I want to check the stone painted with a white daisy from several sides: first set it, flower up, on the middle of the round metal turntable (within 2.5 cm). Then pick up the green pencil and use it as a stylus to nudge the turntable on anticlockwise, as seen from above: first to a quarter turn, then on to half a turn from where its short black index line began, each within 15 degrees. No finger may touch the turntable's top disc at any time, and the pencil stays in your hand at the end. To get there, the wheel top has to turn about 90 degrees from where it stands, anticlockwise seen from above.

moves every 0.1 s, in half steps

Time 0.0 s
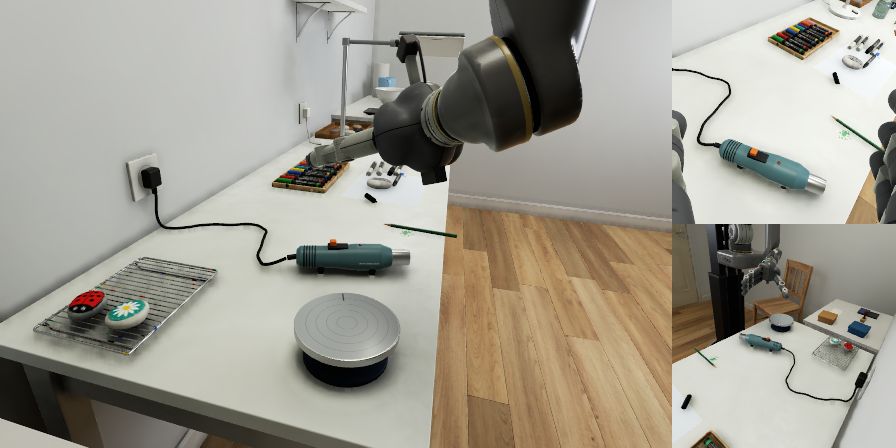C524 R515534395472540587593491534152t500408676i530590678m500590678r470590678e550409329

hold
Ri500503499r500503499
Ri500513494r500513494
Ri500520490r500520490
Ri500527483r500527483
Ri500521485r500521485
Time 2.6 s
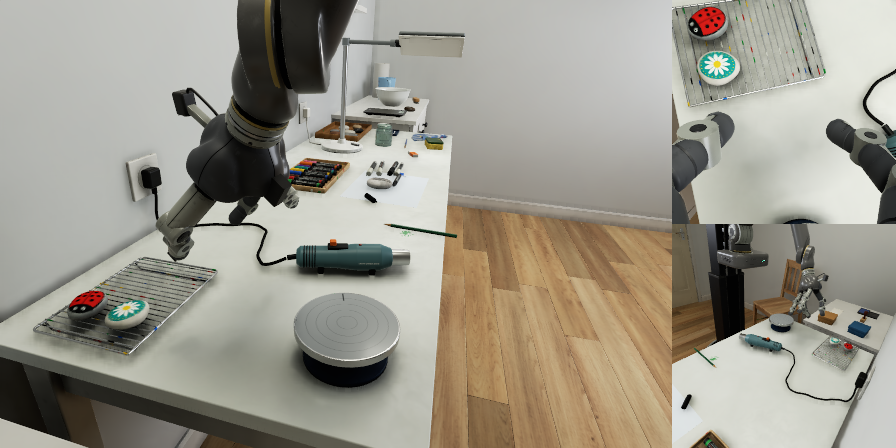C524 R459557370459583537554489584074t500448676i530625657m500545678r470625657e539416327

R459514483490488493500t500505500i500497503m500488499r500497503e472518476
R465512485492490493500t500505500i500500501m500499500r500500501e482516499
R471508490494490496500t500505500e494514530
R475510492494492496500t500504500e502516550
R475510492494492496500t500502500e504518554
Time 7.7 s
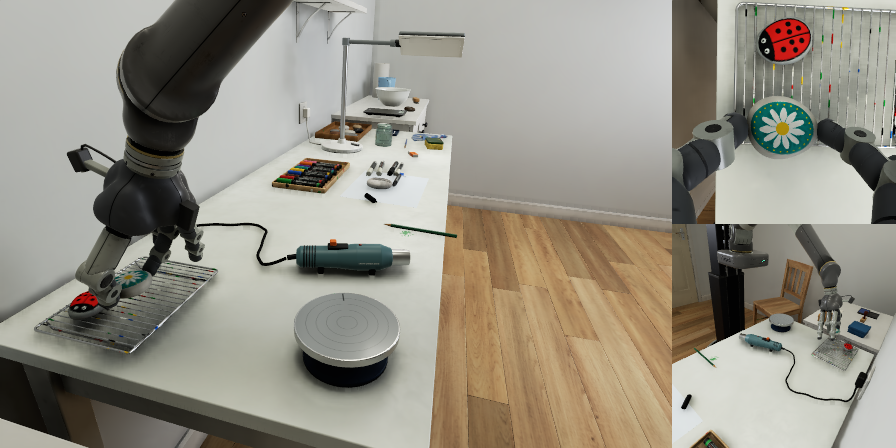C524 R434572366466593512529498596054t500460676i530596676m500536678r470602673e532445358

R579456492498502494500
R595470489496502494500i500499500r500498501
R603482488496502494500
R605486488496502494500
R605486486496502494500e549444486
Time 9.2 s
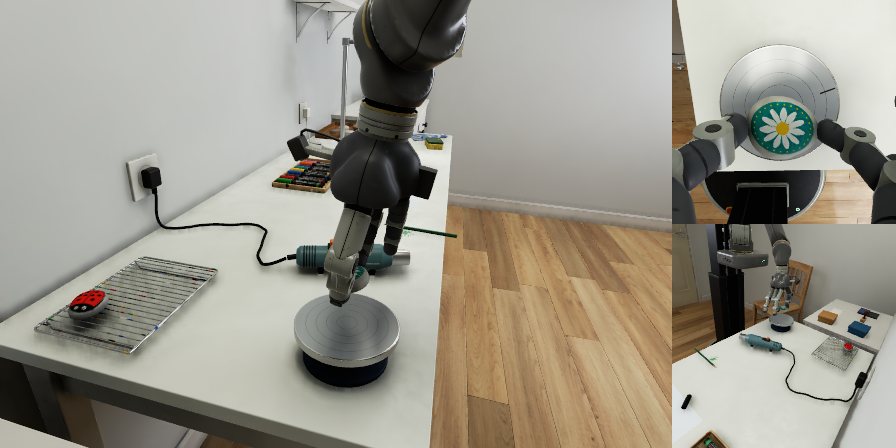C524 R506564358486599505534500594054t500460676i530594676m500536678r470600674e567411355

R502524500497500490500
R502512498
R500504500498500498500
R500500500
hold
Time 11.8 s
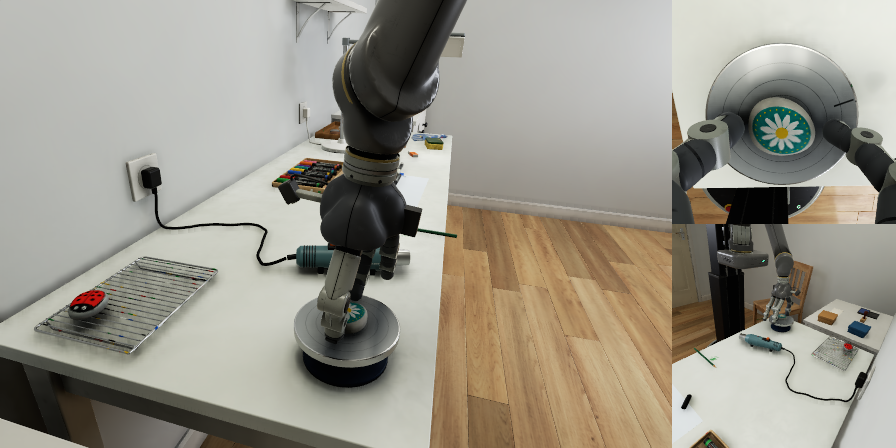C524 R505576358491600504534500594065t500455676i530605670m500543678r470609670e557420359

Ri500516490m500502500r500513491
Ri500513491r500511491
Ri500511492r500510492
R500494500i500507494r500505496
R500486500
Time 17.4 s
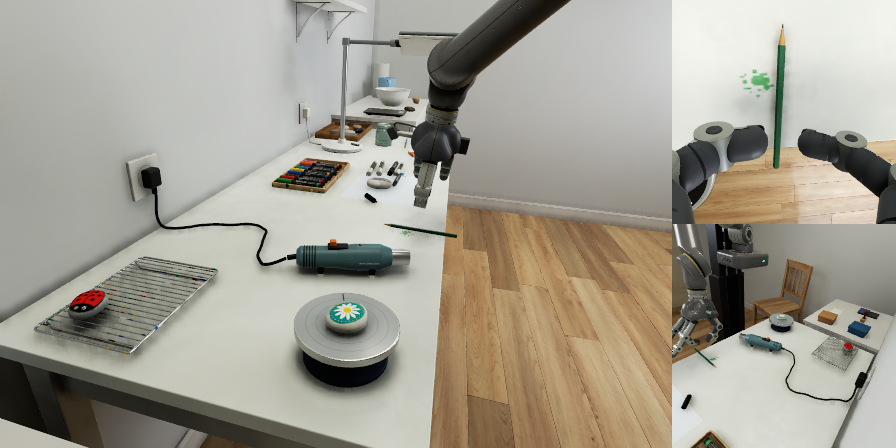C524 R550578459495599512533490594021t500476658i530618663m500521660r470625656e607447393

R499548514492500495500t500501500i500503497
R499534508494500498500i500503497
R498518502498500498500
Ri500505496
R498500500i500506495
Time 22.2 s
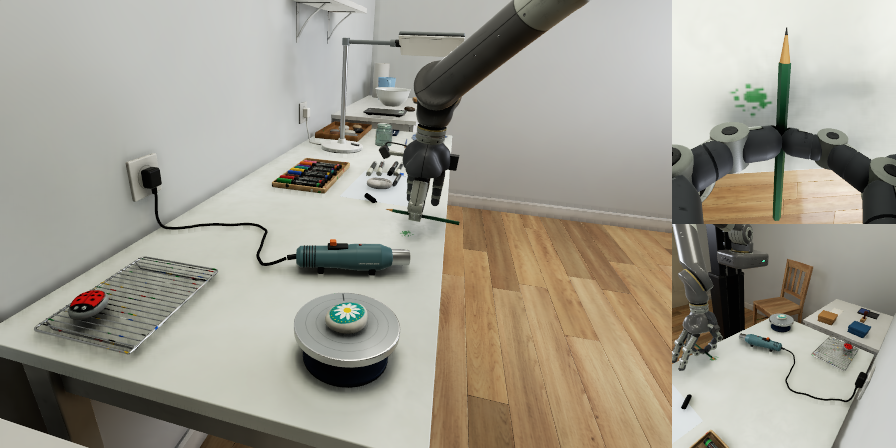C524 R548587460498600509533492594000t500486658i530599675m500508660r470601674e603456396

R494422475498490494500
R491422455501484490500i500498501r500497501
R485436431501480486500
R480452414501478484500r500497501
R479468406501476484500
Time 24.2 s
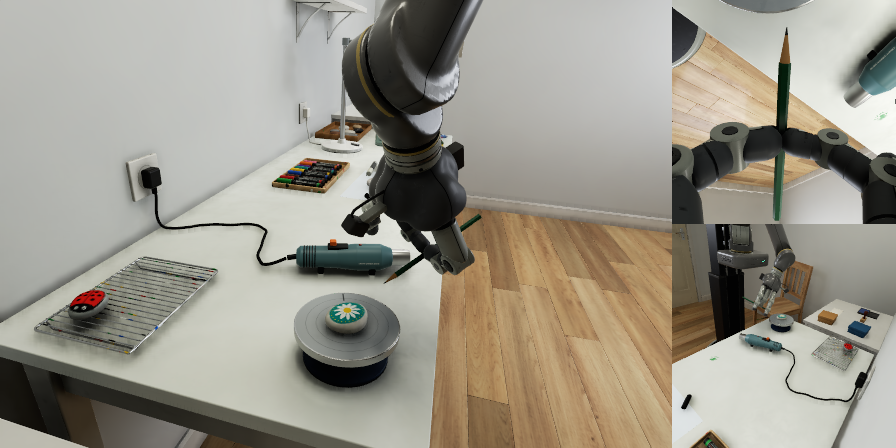C524 R532565373528587541448478583000t500486658i530595676m500508660r470594676e560420361

R499530492500496498500
R500518500
R500508500
hold
hold
hold
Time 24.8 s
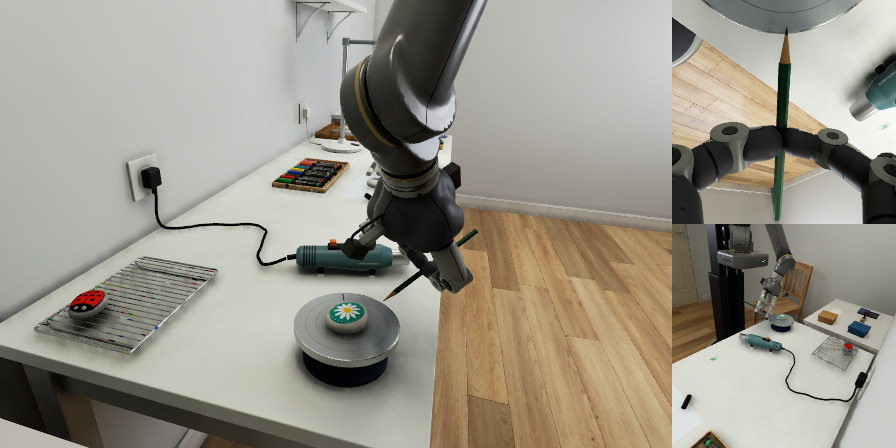C524 R532570372528587541446478582000t500486658i530595676m500508660r470594676e557423362

R500506500
R500514500
R500518500
R500516500
R500512500
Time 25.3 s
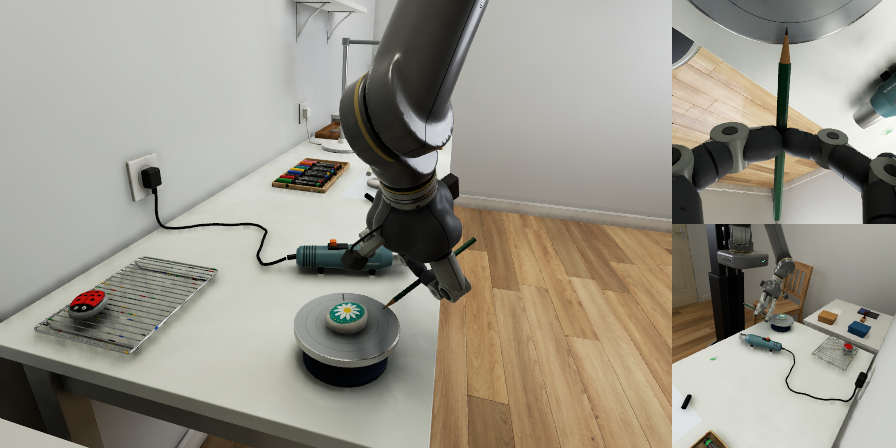C524 R532574372528587541446478582000t500486658i530595676m500508660r470594676e555426364

R500510500
R502508500
R502506502
R500504504500496500500
R497502510500490500500
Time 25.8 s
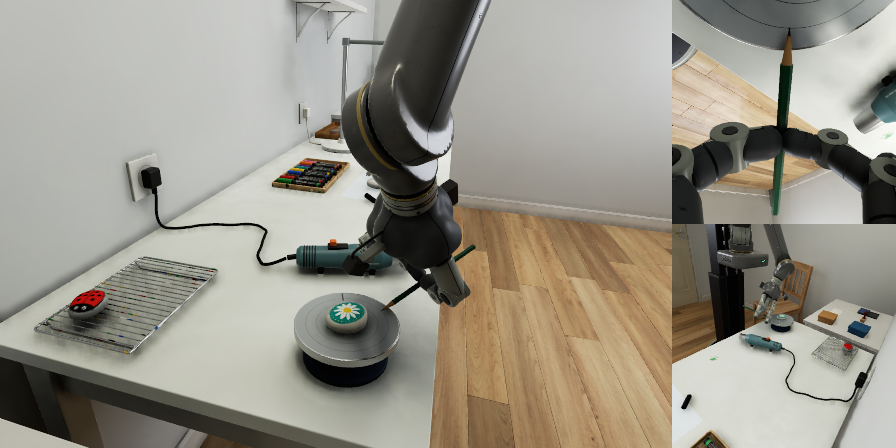C524 R532575372527587542445478580000t500486658i530595676m500508660r470594676e554428364

R493500515500484500500e509502511
R489498519500480500500e511502511
R484500525500472500500e511502509
R478500526502466500500e513502511
R476500526502466500500
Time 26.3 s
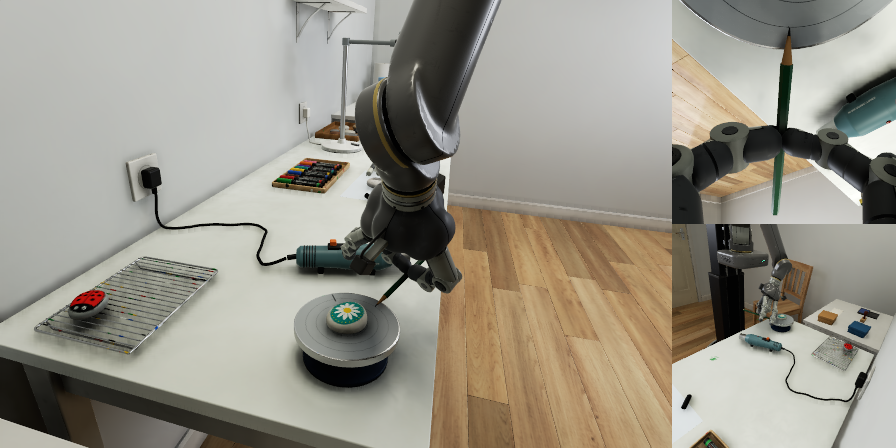C524 R528575379516586548426478564000t500486658i530595676m500508660r470594676e557428367

R474500526500464500500
R472500526500464500500
R472500524500464500500
R470500522500464500500
R468500520500466502500e521506518
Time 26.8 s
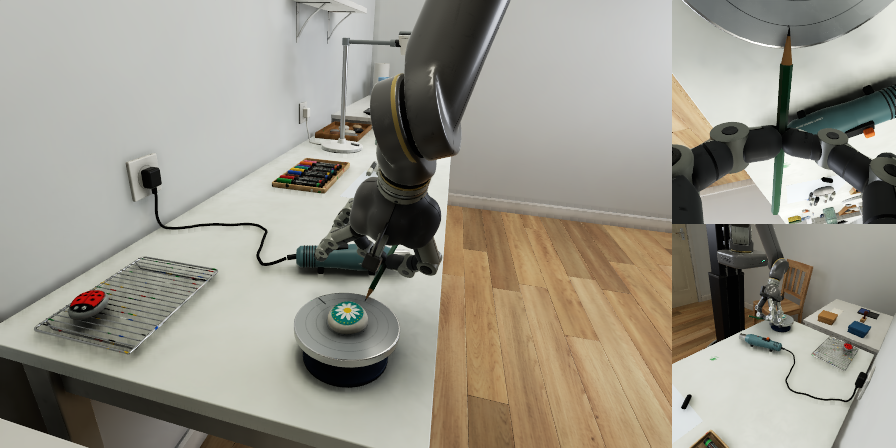C524 R519575385500587550409479536000t500486658i530595676m500508660r470594676e561428370

R467500516502466502500e521508518
R465500513502464500500e519506515
R463500511500464500500
R463500509500466502500
R465500507500464502500
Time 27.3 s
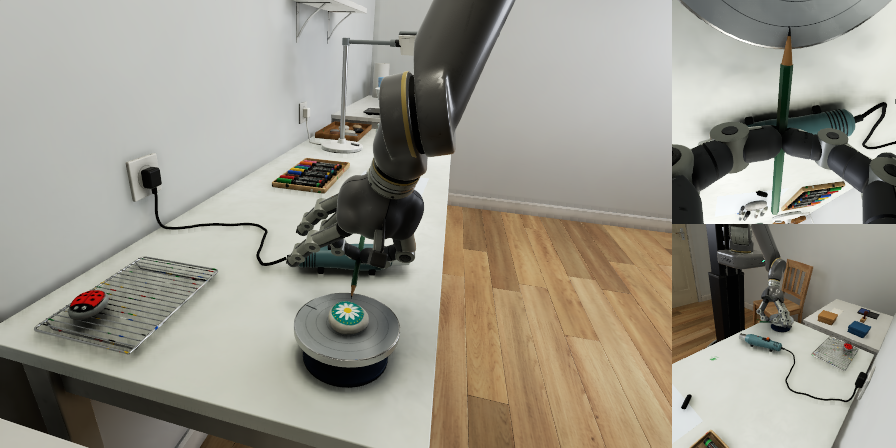C524 R509575388483587547402478504000t500486658i530595676m500508660r470594676e566430374

R463500505500464500500
R462498503500464500500e517508513
R462500501500466502500
R464500497500466502500
R462500493500464502500
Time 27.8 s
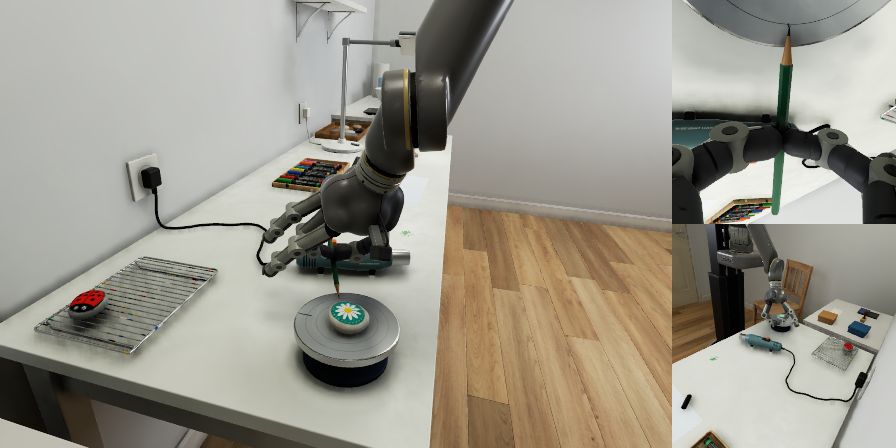C524 R498575388468587539407479471000t500486658i530595676m500508660r470594676e569431377

R465500491500464500500e511508511
R467500489500466500500e509508511
R471500490500470502500e506506506
R475500490500476502500e504504504
R483500493500482502500
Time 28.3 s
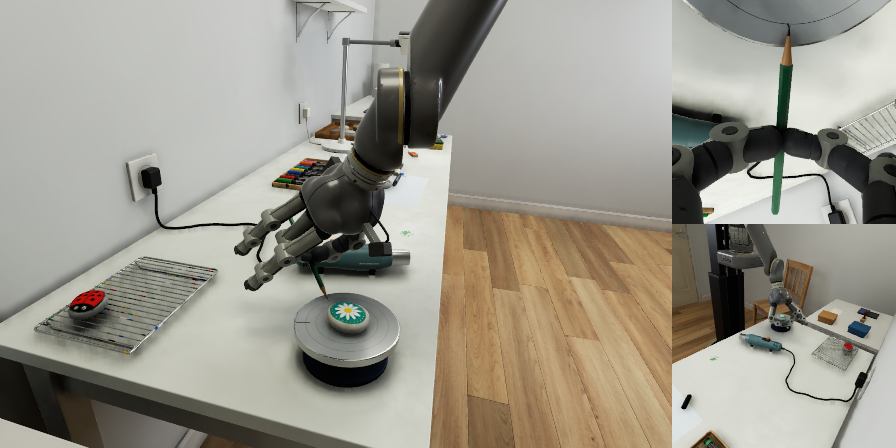C524 R490575385459587528418478446000t500486658i530595676m500508660r470594676e570432378

R490498495500488500500
R494500498
hold
R500500500500500502500
hold
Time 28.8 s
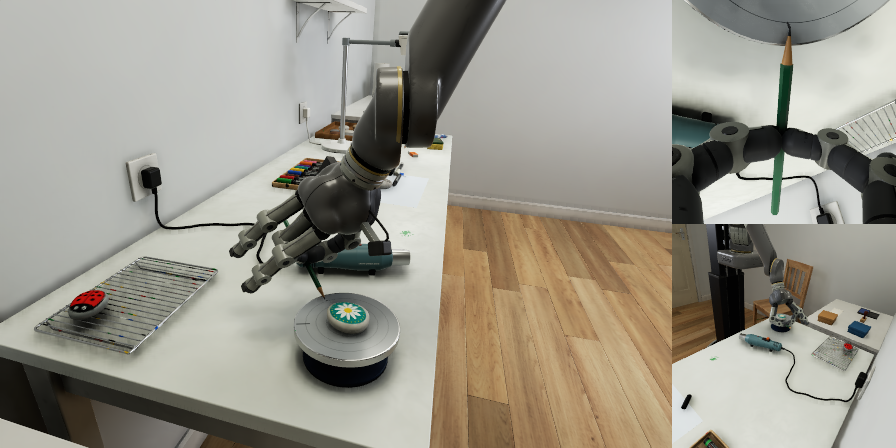C524 R489575385457586526421478443000t500486658i530595676m500508660r470594676e570432378

hold
hold
hold
hold
hold
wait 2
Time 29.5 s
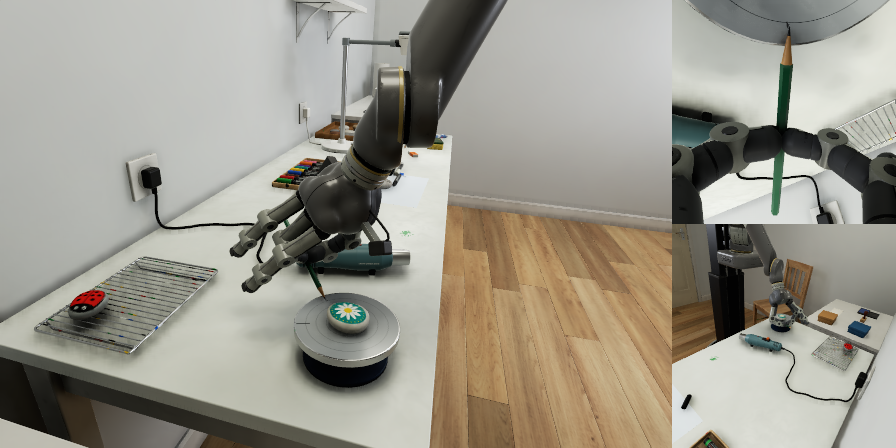C524 R489575385457586526421478443000t500486658i530595676m500508660r470594676e571432378

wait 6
R496500498500496500500
R490500493500490500500
R485500491500484500500
R479500486502476500500
R473500480502470500500
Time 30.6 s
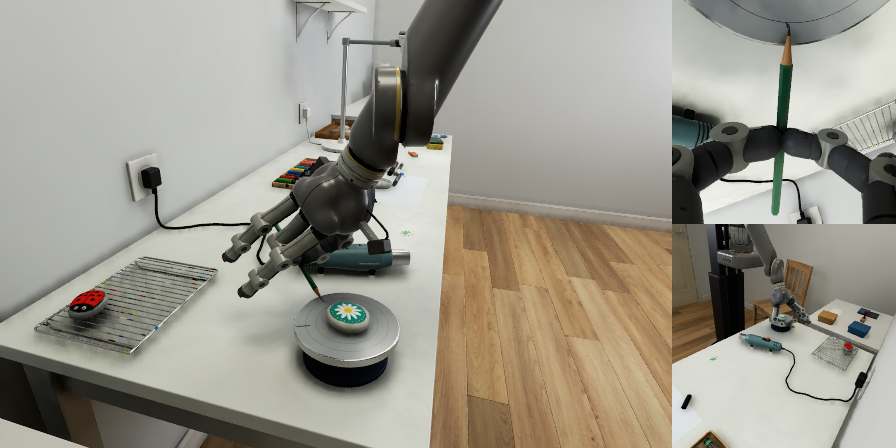C524 R486575382454586521428478434000t500486658i530595676m500508660r470594676e570432378

R472500476500464500500e494504502
R472500474500462500500e494504502
R474500472500462500500e490504497
R475500466500462500500
R477500466500462502500
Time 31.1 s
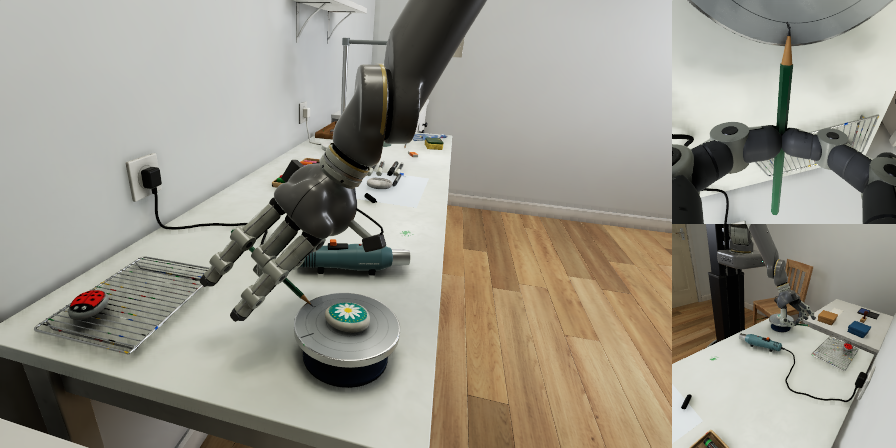C524 R478575374450586505456479413000t500486658i530595676m500508660r470594676e567433377

R481500464500462502500
R483500465498462500500
R485500463498462500500
R487500461500462500500
R493500461500462500500e490508501
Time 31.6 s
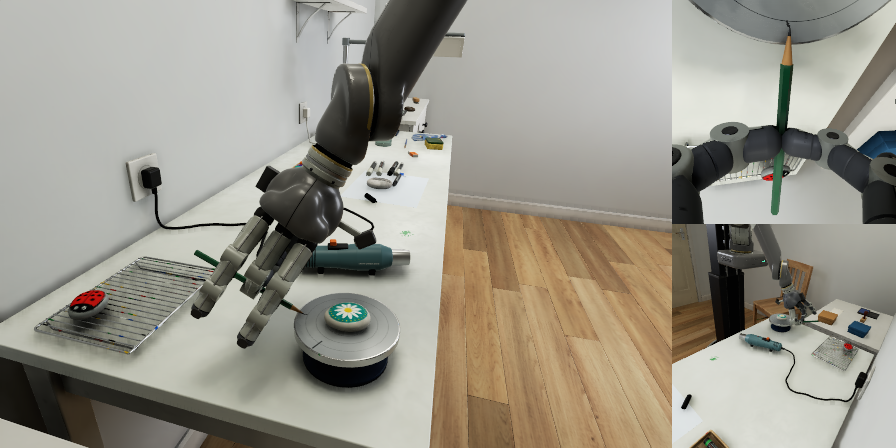C524 R474575364452586486490478403000t500486658i530595676m500508660r470594676e562433375

R495500460500462500500e497512508
R497500460500462500500e499516512
R499500460500462500500e499518514
R501500460500464500500e503520516
R507502460498464500500e503522516
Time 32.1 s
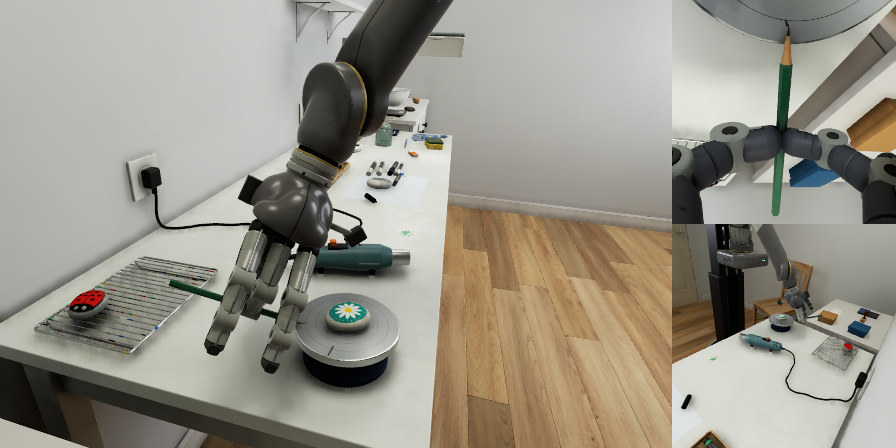C524 R473575352460587470525479405000t500486658i530595676m500508660r470594676e562437378

R509500461498462502500e505522516
R511498463500462502500e507526519
R512500469500468500500e507526519
R510500475500474500500e503520514
R508500481500482500500e501516510
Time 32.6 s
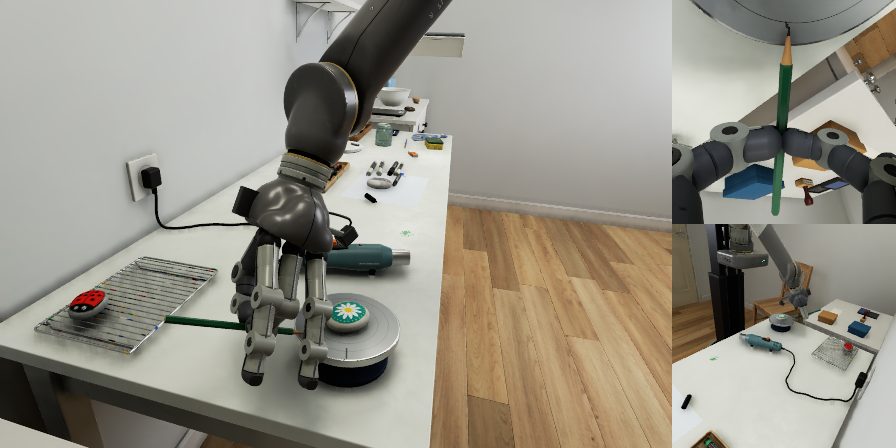C524 R477575343471586459554479418000t500486658i530595676m500508660r470594676e563443382

R505500488500488500500
R502500494
R502500498498498500500
hold
hold
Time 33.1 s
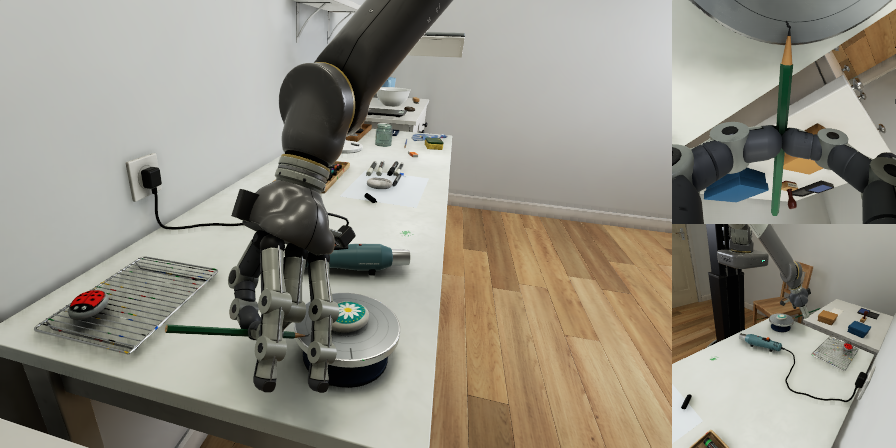C524 R478575341474586457558478422000t500486658i530595676m500508660r470594676e563444383

hold
R502496500
R502494502
R502494502
R500490500
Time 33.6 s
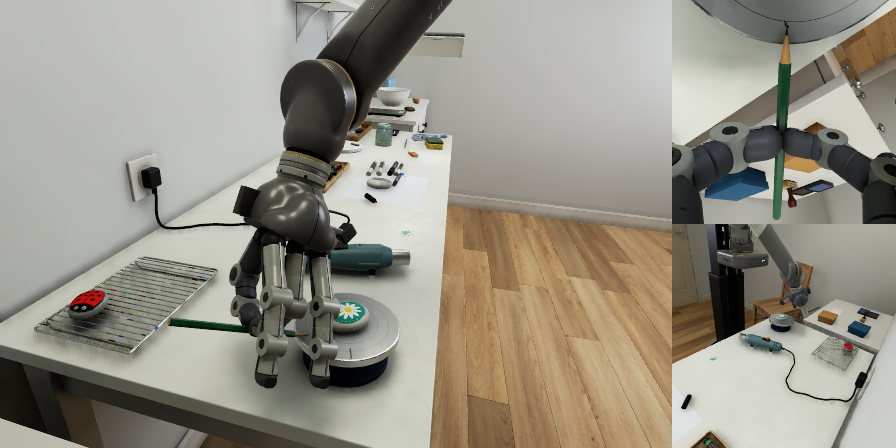C524 R478574341474586457558478422000t500486658i530595676m500508660r470594676e564443383

R500486500
R500482500
R500476500
R502464498
R504452498
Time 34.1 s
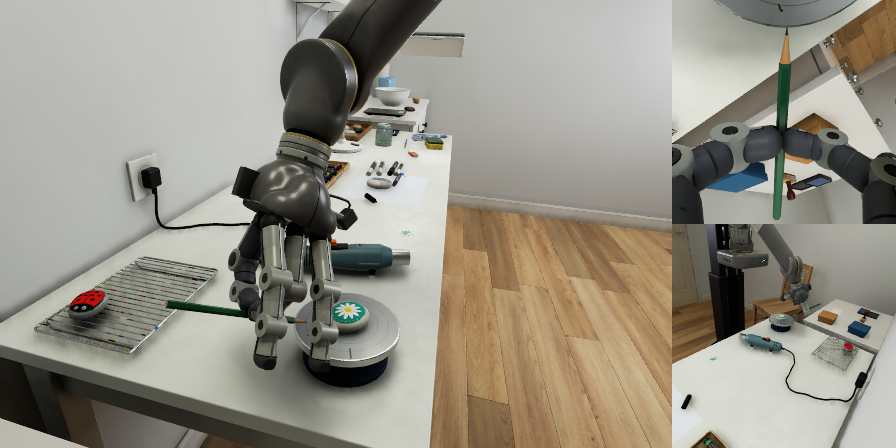C524 R478568341473586457558479421000t500486658i530595676m500508660r470594676e566439381

R512442495
R518438495
R521444494e537464487
R519454493e537478495
R516468495e530486500
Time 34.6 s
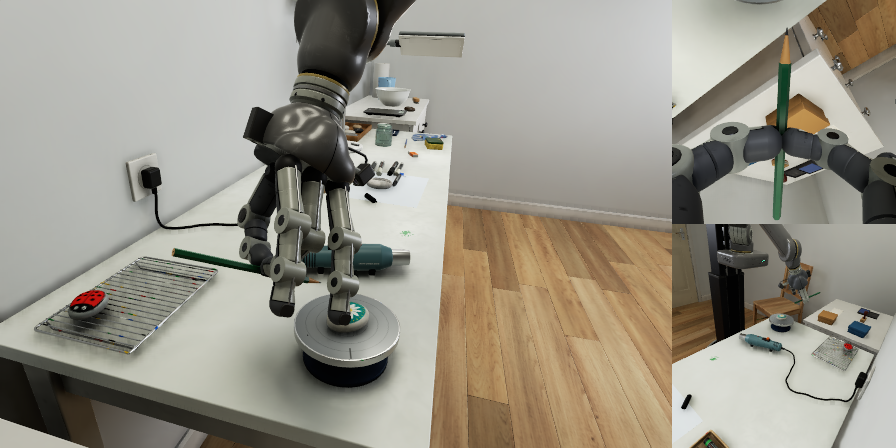C524 R483553340473586457558479421000t500486658i530595676m500508660r470594676e576429378

R510478497e518490499
R504490498e508496499
Re502500500
R500500500
hold
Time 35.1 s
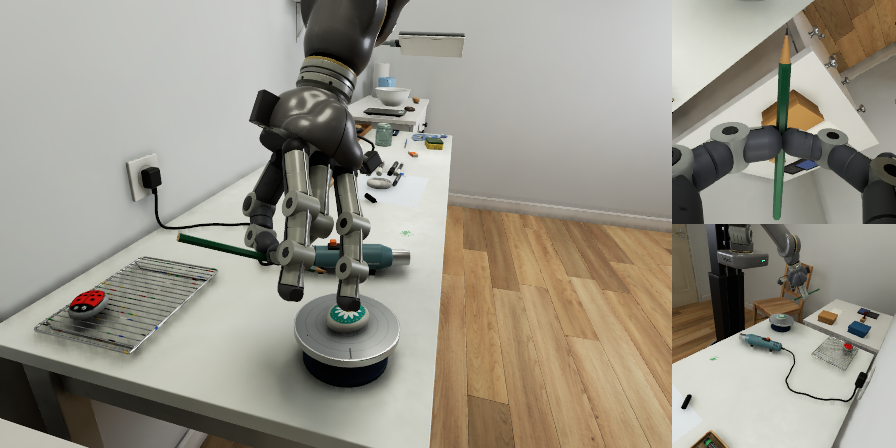C524 R484550339474586457558478421000t500486658i530595676m500508660r470594676e578428378

hold
hold
hold
hold
Rt500507496m500486491
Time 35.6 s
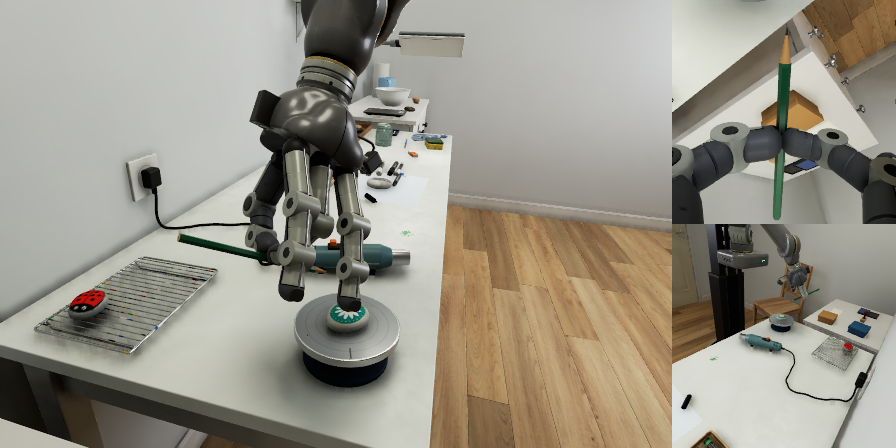C524 R484550339474586457558478422000t500486658i530595676m500508660r470594676e578428378

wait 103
Rm500485490
hold
hold
hold
hold
hold
hold
hold
hold
hold
hold
hold
hold
hold
hold
hold
hold
hold
hold
hold
hold
hold
hold
hold
hold
hold
hold
hold
hold
hold
hold
hold
hold
hold
hold
hold
hold
hold
hold
hold
hold
hold
done
